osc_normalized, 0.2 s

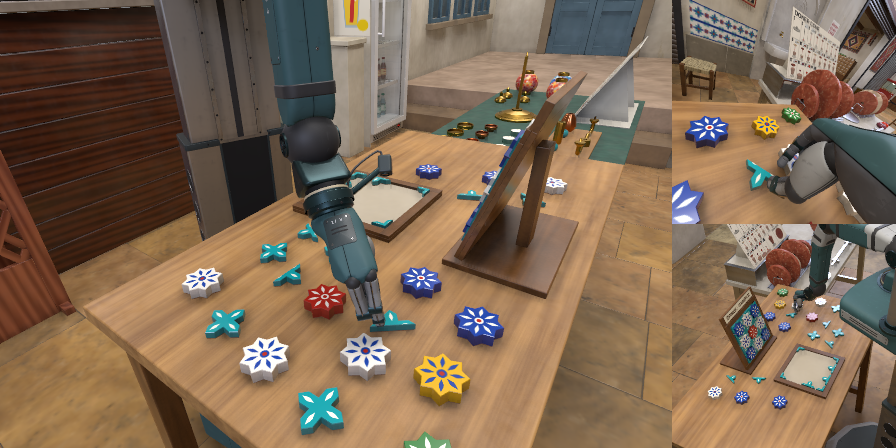R 623 -31 37, 15 25 -96, 89 -45 2, 7, tips 15 31 124, 16 63 125, 7 44 73. Base. Camera 954 -259 392, -77 41 -49, 48 87 -4

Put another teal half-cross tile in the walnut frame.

[-0.002, 0.004, -0.070, 0.000, 0.000, 0.000, 0.92, 0.000, 0.009, 0.003, 0.001, -0.013, 0.001, 0.000, 0.001, -0.020, 0.000, 0.000, 0.000]
